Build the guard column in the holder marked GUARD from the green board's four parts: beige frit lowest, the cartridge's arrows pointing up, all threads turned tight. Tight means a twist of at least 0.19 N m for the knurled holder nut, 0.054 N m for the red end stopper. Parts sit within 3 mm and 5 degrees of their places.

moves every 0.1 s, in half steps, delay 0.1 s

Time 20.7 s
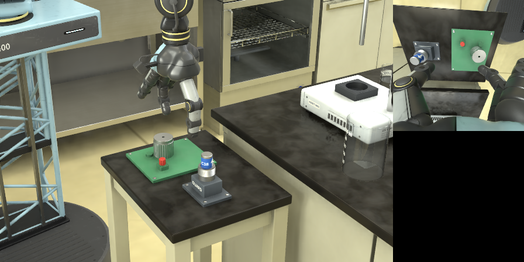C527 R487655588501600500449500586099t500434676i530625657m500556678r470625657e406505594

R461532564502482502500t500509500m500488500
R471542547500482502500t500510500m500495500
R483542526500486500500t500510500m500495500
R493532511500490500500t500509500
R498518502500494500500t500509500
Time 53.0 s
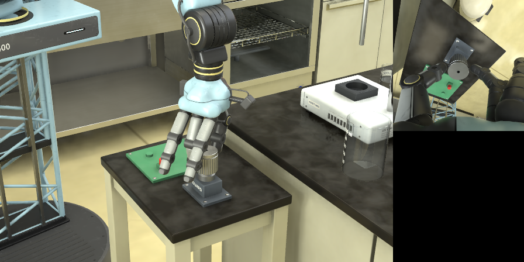C527 R505664559499600500457500410055t500460676i530622659m500538678r470621660e453515625

R498500500502396500500
R500502500502396500500r500502499
R500500500502396500500
R500498500500396500500i500501499
R500500500500398500500
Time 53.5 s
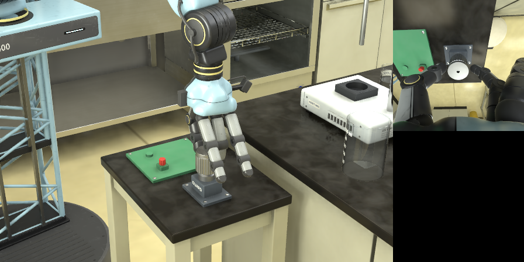C527 R505664559499600500550500414055t500460676i530623658m500538678r470624657e445513614

R500500502502398500500
R500500502502396500500i500502498r500502498
R500500500502396498500
R500500500502396498500
R498500500500398500500
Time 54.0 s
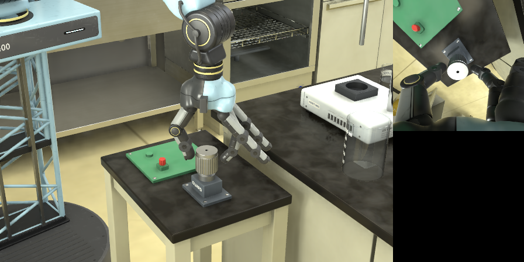C527 R505664560500600500600500493055t500460676i530623659m500538678r470623659e436514604

R498500500500400500500
R500500502502400500500
R500502500502400500500
R500500500500402498500
R500500502500402498500
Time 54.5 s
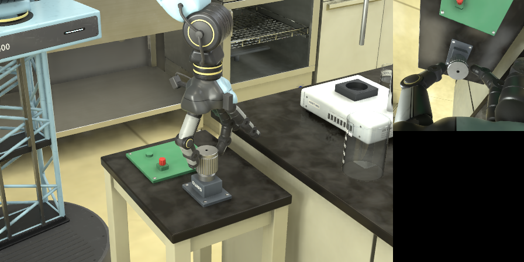C527 R505664560500600500564500577055t500460676i530623659m500538678r470623659e427517594

R498500502502402500500
R498502500502402500500
R500500500500404500500
R500500500500406498500
R500500500500406498500
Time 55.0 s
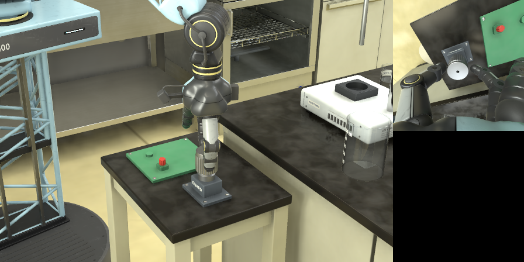C527 R505664560500600500479500598055t500460676i530623659m500538678r470623659e419521584

R498502500500420500500
R500500500500456500500
hold
hold
hold
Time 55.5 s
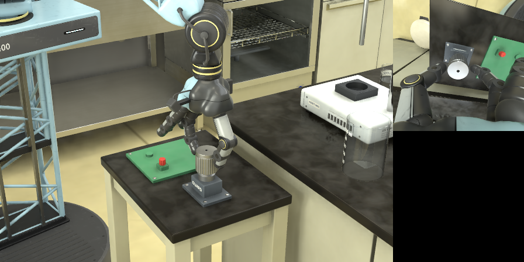C527 R505664560500600500438500578055t500460676i530623659m500538678r470623659e414525578

Rt500502500i500502498m500496499r500502498
R500500500500504500500t500504500m500494499
R500500500500506500500m500495500
R500500500500506500500t500504500m500496500
R500500500500506500500t500504500m500496500
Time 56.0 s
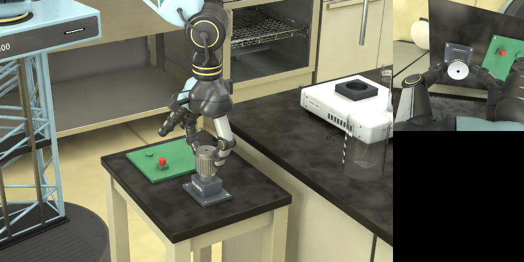C527 R505664560500600500440500580047t500463676i530622660m500534678r470622659e414525579

R500500500500506500500t500502500m500496499
R500500500500508500500t500507499i500499500m500487497r500499500
R498500500500518500500t500513497i500496503m500479494r500496504
R500500500500548500500t500514496i500493506m500477493r500493506
R500498500500578500500t500516496i500494504m500477493r500493505
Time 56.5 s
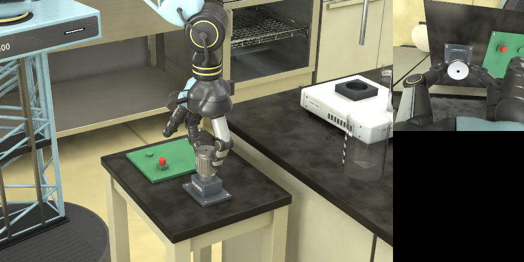C527 R505664560501600500451500587043t500465676i530616665m500531678r470618663e415525580

R500498500500594500500i500495503m500477493r500493505
R500498500500598502500i500496503r500493505
R500498500500596502500i500492505r500493505e527482533
R500498502500596500500
R498498502500598500500i500497502r500498501
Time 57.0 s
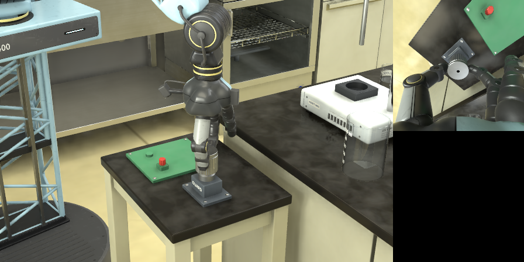C527 R505664560500600500534500594043t500465676i530606671m500531678r470608670e422519588

R500498502500600502500i500497501r500501499
R500498502500600502500
R500498502498600500500i500498501r500498501
R500498502498600500500i500496502r500496502
R500498502500600502500
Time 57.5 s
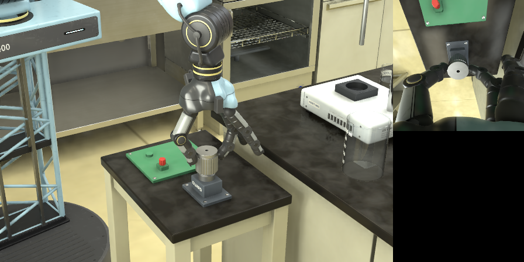C527 R505664559501600499596500529043t500465676i530602673m500531678r470606671e430515598

R500498502500600502500r500496502
R500498502500600500500i500497501r500496502
R500498502498602500500
R500498502500604500500i500497501r500496502
R500498502500604502500
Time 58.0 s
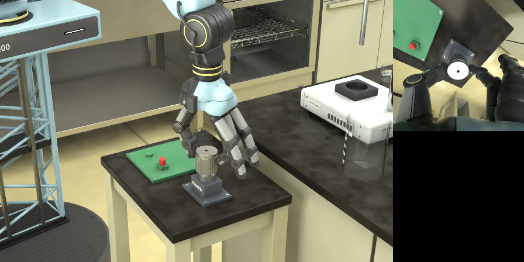C527 R505664559500600500579500439043t500465676i530596676m500531678r470600674e439514608

R500498502500604502500
R502498502500606500500
R502498502498606500500r500498501
R502498502498606500500
R502498502500604500500
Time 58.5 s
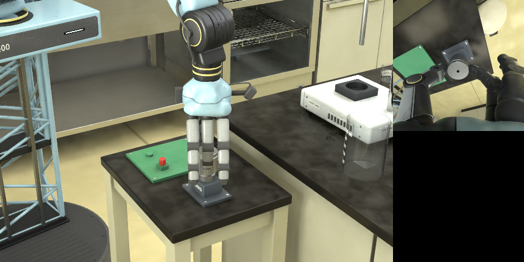C527 R504664559500600500493500400043t500465676i530595676m500531678r470597676e448514618

R500498500500600500500
R502498500500592500500
R502496500500584500500
R502496500500572500500
R502496500500558500500
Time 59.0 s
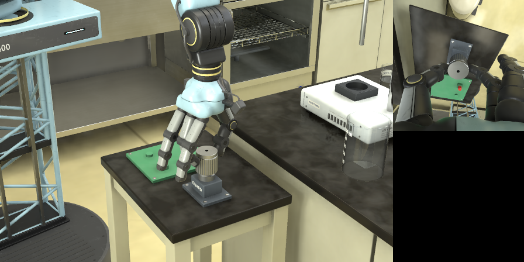C527 R504664560500600501420500440043t500465676i530595676m500531678r470596676e456516628

R500496498500546500500
R500496498500538500500
R500498500500534500500
R500498502500532500500
R500498500500532500500
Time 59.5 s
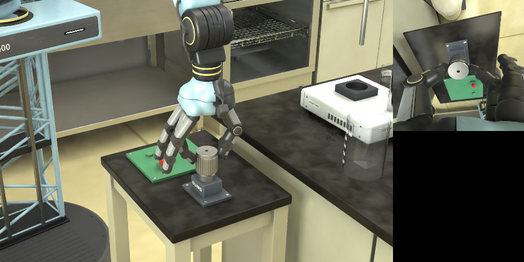C527 R504664560500600501403500475042t500466676i530595676m500531678r470596676e459518632

R500500500500532502500
R500500500500526500500
R500498500500518500500
R500500500500498500500
R500500500
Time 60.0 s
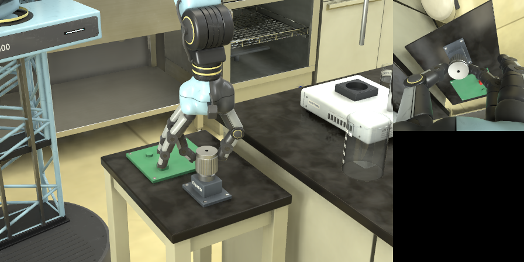C527 R504664560500600501400500495041t500466676i530595676m500531678r470596676e461519635

hold
hold
hold
R500500500500498500500t500512497m500480494
R500498500500490500500t500505499m500491498
R500494500500456500500t500499500m500500501
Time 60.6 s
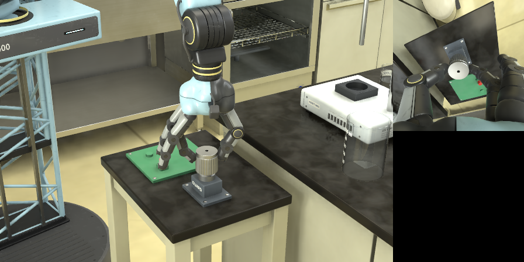C527 R504664560500600501400500491041t500466676i530595676m500531678r470596676e461519634

R500488500500418500500m500501500
R498480500500400498500t500499500
R498476500500398498500m500499499
R498472502502398500500t500498500m500502500
R498468504502398500500t500494500i500508496m500506500r500508496
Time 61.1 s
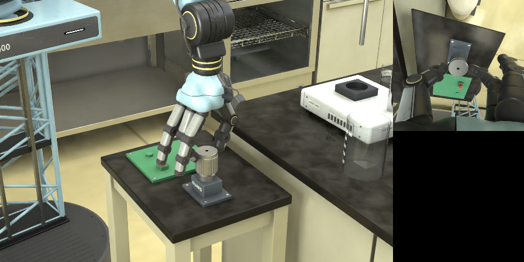C527 R504660560500600500429500430045t500465676i530595676m500533678r470596676e454514628

R493466505500400500500t500494500i500518490m500506500r500516491
R482470514500400500500i500520488r500521487
R478476524502400500500i500518488r500518487
R471486527502398500500i500513490r500510492
R467494531502398498500r500505496
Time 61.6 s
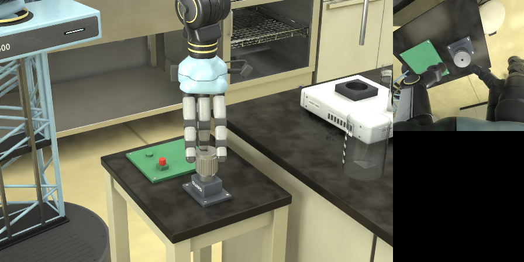C527 R502653563500600500515500401057t500459676i530615664m500539678r470617664e441506623

R467498533502400498500i500505496r500505496
R465500533502400500500
R465502533502400500500i500501499r500505496
R466504535502400500500
R467504533500400500500
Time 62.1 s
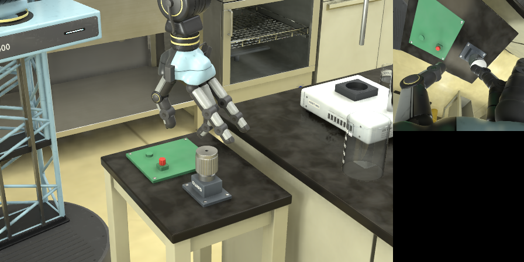C527 R493652571500600500589500454057t500459676i530625657m500539678r470623659e428500618

R467508533500398500500i500503497r500502498
R467514533502396500500
R467522531502394500500
R469530529502392500500
R476536524500390500500
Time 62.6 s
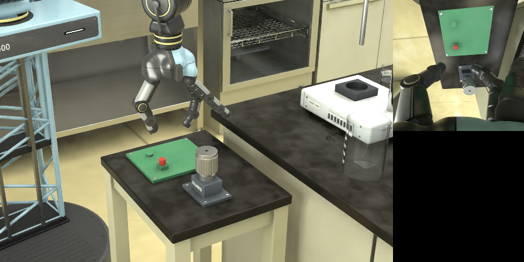C527 R484655580500600500588500547057t500459676i530622660m500539678r470623659e417497612

R482540516500388500500i500504496
R489540511502390500500
R493538507502390500500
R496534504500390498500i500503497
R498528502500392498500
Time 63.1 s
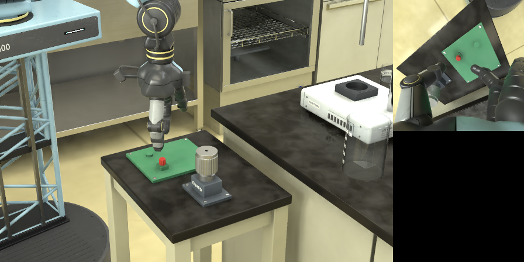C527 R479665584499600500504500600057t500459676i530622660m500539678r470623659e412504599

R500522500500396498500
R500518500500398500500
R500514502500404500500i500503497
R502508502502438500500
R500502500500476500500
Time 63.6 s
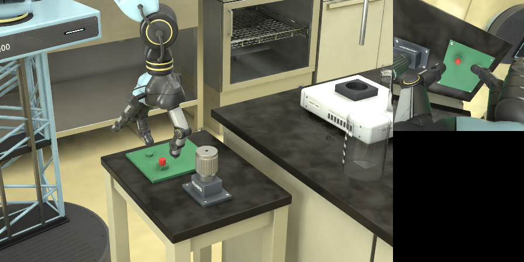C527 R479671584500600500420500560057t500459676i530621661m500539678r470623659e406513586

Ri500503497
hold
Rt500501500i500505495m500498500r500502498
R500506498t500505500m500495500
R500512500t500508500m500491500
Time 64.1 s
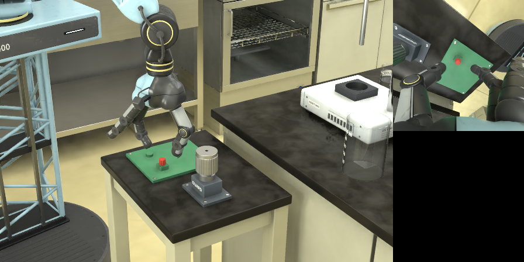C527 R479672584500600500414500551057t500459676i530619662m500539678r470623659e405514585

R500518500t500511500m500489500
R500522500t500512500m500489500
R500522500t500504499i500505496m500494498r500502498
R500520500t500501500i500506495m500499500r500503497
R500516500t500502500m500498500
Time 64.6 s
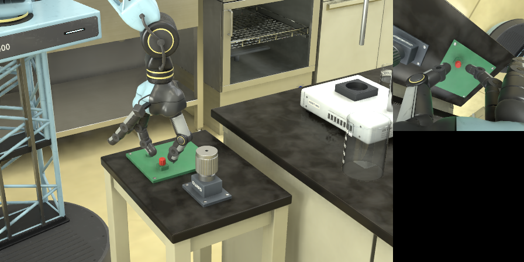C527 R479676584500600500414500551031t500471676i530620662m500526678r470622660e408517583

R500512500t500502500i500503497m500497500r500503497
Rt500508498i500498502m500488496r500500499
Rt500502500i500501499m500499500r500504497
Rt500502500i500500499m500497500r500504496
Rt500499501i500501498m500505502r500505496
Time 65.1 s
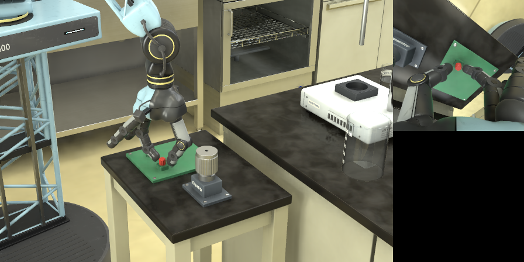C527 R479679584500600500414500551020t500475675i530623658m500519676r470619662e409518582

Ri500501499m500501501r500504496
Rt500503501m500498501
Rt500507500m500496500
Rt500510500m500495500
Rt500505500m500495500
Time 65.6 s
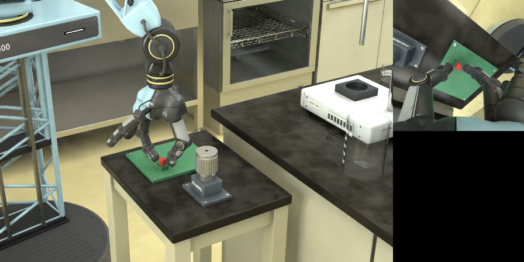C527 R479679584500600500414500551020t500476676i530625657m500520678r470620661e409518583

Rt500505500m500495500
Rt500502499i500499501m500495498r500504496
Rt500506497i500494505m500490495r500501499
Rt500510496i500493506m500485493r500497503
R500488500i500492506r500494505
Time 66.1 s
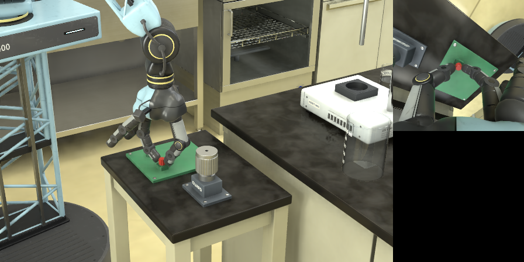C527 R479679584500600500414500551012t500481676i530623658m500516678r470619662e409518583

R500472500i500492506r500493505
R500450500i500492506r500493505
R504432496i500492505
R516420483i500492505r500495503
R531416467502500500500i500492505r500495503
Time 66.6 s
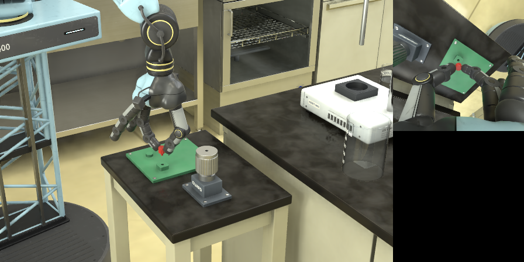C527 R480669584500600499414500551011t500482676i530611668m500516677r470610669e404513586

R549426453i500492505r500495503
R560440442502498500500i500492505r500495503
R569456435
R571466431
R567482436
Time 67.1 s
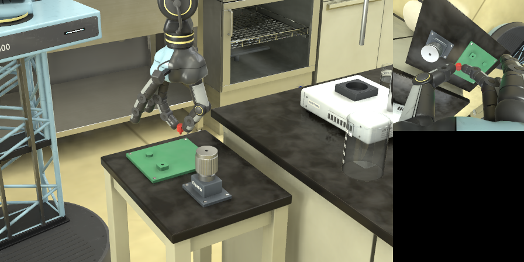C527 R492651571500600500414500551010t500482676i530599675m500516677r470603673e401513585

R556498447
R534516465
R516526485498498498500
R502520496
hold
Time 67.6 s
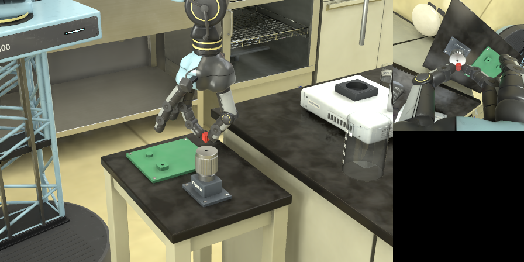C527 R504651560500600501414499550010t500482676i530598675m500516677r470602673e408522579

R500500500
hold
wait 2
R500502500
R500504500
R502508498
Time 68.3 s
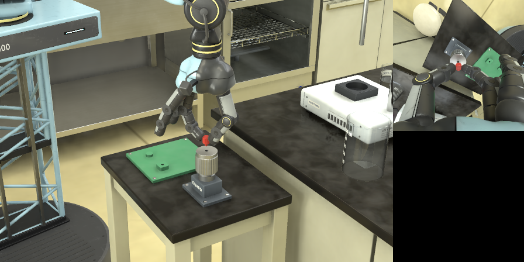C527 R504652560500600500413500550010t500482676i530598675m500516677r470602673e408522579

R502510498
R500510500
R500508502
R500508502
R500510500
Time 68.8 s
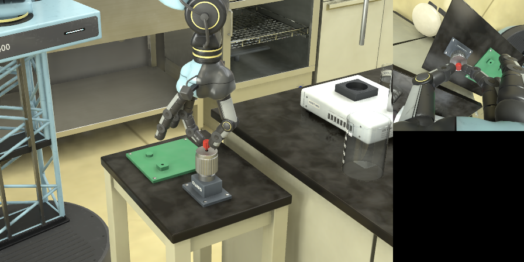C527 R505655560500600500413500550010t500482676i530598675m500516677r470602673e409523578

R500508500
R500504500
hold
hold
R500502500500522500500
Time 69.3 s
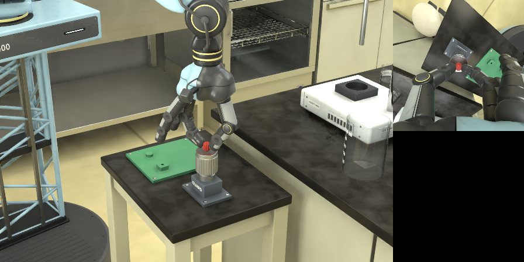C527 R505656560500600500413500550010t500482676i530598675m500516677r470602673e410524578

R500502500500548500500
R500502500500572502500
R500502500500586502500
R500500500500594500500
R498500500500598500500
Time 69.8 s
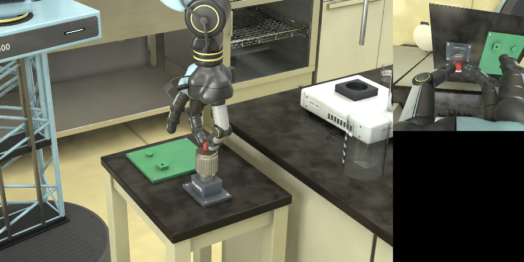C527 R505656560500600500453500588010t500482676i530598675m500516677r470602673e414520583

R498502500500600500500
R500500500500598502500
R500500500500598502500
R498500500500598502500
R498500502498598500500
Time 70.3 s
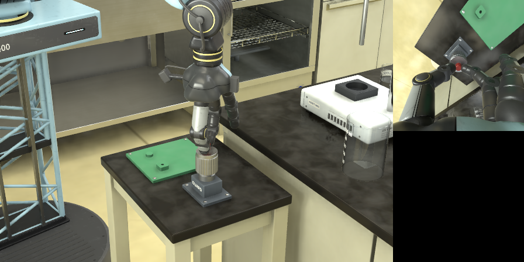C527 R505656559500600500542500591010t500482676i530598675m500516677r470602673e421515592

R500500502498598500500
R500500502500598502500
R500500500500598502500
R498500502500598500500
R500500502500600500500
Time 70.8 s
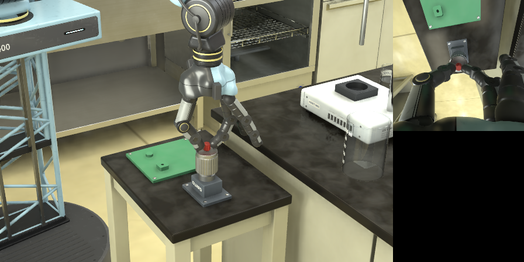C527 R505656559500600500598500522010t500482676i530598675m500516677r470602673e429511602

R500500502500602500500
R500500502500602500500
R500500502498602502500
R500500502500602502500
R500500502500604500500
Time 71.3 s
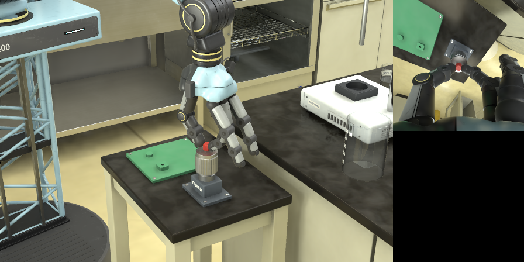C527 R504656559500600500575500433010t500482676i530598675m500516677r470602673e437510612

R500500500500604500500
R500498500498602500500
R500498502498602502500
R500498502500602500500
R500498500500602500500
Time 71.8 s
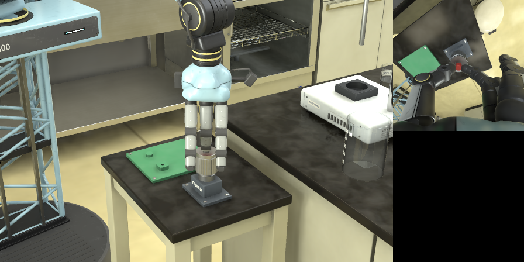C527 R504657560500600500488500401011t500482676i530598675m500516677r470602673e446510622

R500498500500600500500
R500498500498598502500
R500498500498598502500
R500498500498598500500
R500498500500598500500
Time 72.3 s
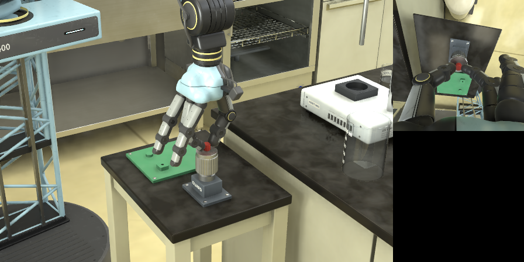C527 R504657560500600500413500450011t500482676i530598675m500516677r470602673e454513632

R500498500500598500500t500510496m500487496r500499500
R500498500500598500500
R500498500498598500500m500486495r500498501
R500498500498598500500r500496502
R500498500500596500500
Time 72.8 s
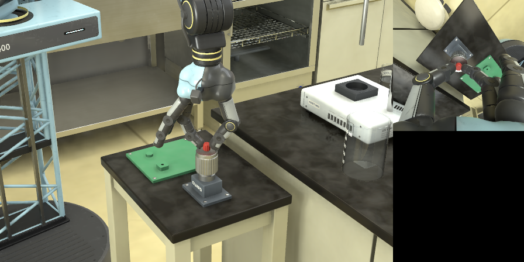C527 R505657560500600500408500539011t500482676i530598675m500516678r470601674e462517641

R500498500500586500500
R498498500500550502500
R498498500500516500500
R498498500500502500500
hold
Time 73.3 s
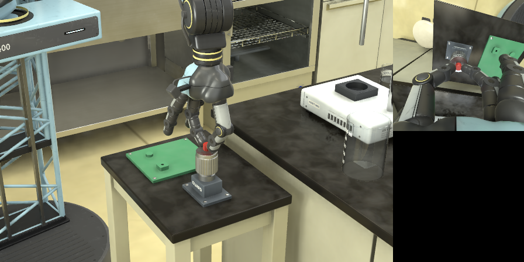C527 R505657560500600500438500578010t500482676i530598675m500516678r470597676e467521647

hold
R498498500500496500500t500507497m500491496r500499500
R498498500500492500500t500502499m500497499
R498498500500484500500t500499500m500501500r500501500
R498498500500470500500r500501500
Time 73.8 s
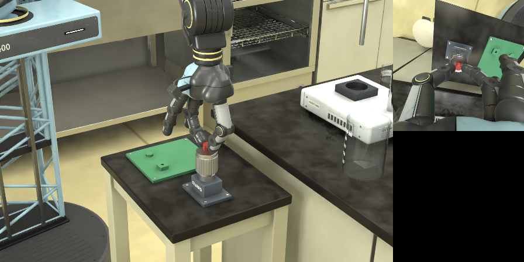C527 R505657560500600500435500576012t500481676i530598675m500516678r470596676e467521647

R498498500500442500500t500499500m500501500
R500498500500418500500m500501500
R500500500500406500500t500497500m500503500
R500500500500404500500t500495500i500510494m500504500r500510494
R500500500502402500500t500496500i500515491r500515491
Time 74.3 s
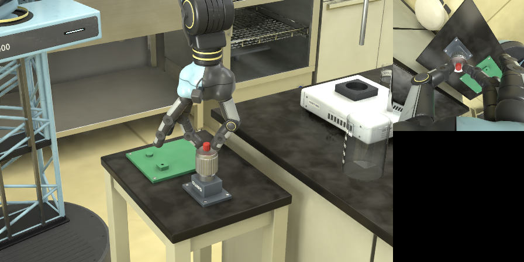C527 R504657560500600500402500520017t500478676i530598675m500519678r470598675e462517641

R498500500502402500500t500498500i500520487r500516490
R500500498500400500500i500515489m500501500r500516489
R500500500500400498500i500511491r500513490
R500498500502400500500
R498498500502402500500r500504496
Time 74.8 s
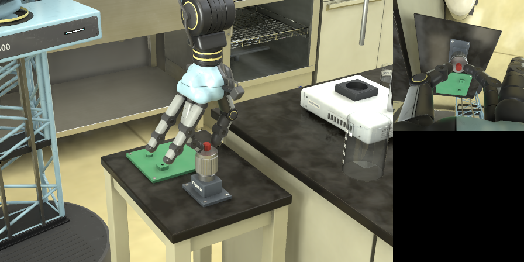C527 R505657560500600500425500434023t500476676i530618662m500522678r470622660e454512631

R500500500502402500500r500503497
R500500500500400498500i500505496r500504496
R500500498500400498500
R500500500502400500500i500505496
R500500500502400500500
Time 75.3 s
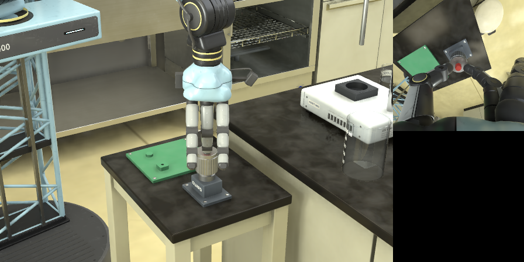C527 R505656559500600500508500400023t500476676i530623658m500522678r470621660e445510621

R500500500500400500500
R498498500500402500500
R500500502502402500500i500502498
R500502500502400500500
R500502500502400500500
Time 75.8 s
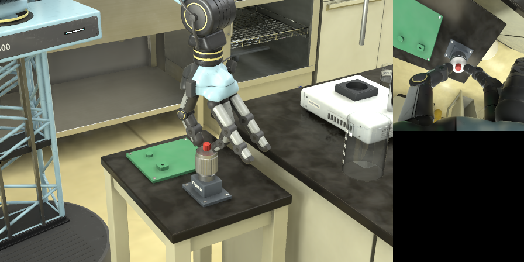C527 R505656560500600500585500447023t500476676i530623659m500522678r470622660e438510612

R500500502502400498500
R500500502500400498500
R498498500500400500500
R500498500500402500500
R500500500502402500500
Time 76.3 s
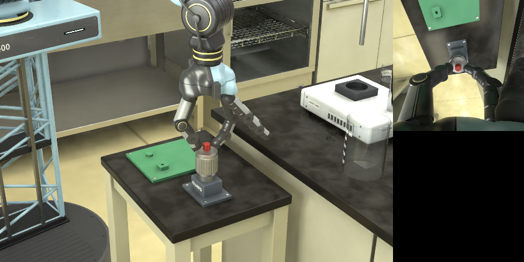C527 R505656560500600500593500537023t500476676i530623659m500522678r470622660e429511602

R498502500502400500500
R498502500500400500500
R500500502500400498500
R500500502502400498500
R498500500502402500500
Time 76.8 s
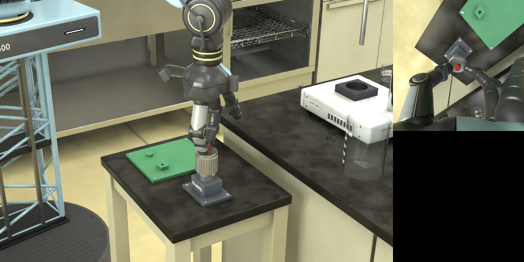C527 R505656560500600500525500597023t500476676i530623659m500522678r470622660e421514593

R500500500500404500500
R500500502500404498500
R498502500500404500500
R498500498500406500500
R500500500502406500500
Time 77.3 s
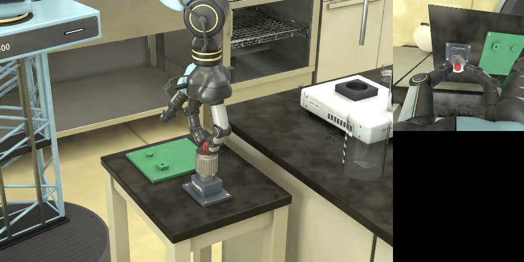C527 R504656560500600500440500580023t500476676i530623659m500522678r470622660e413520583

R500500500502408498500
R500502500500436500500
R500500500500474500500
hold
hold
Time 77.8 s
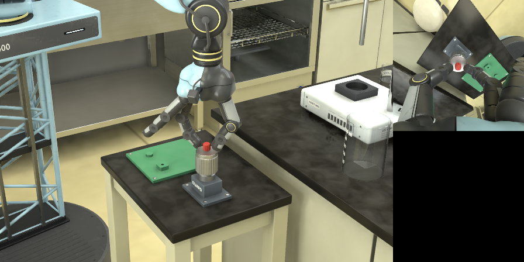C527 R505656560500600500407500536023t500476676i530623659m500522678r470622660e409525577

hold
hold
R500500500500502500500t500504500i500502498m500497500r500503497
R500500500500504500500t500506500m500495500
R502500500500506500500m500495500
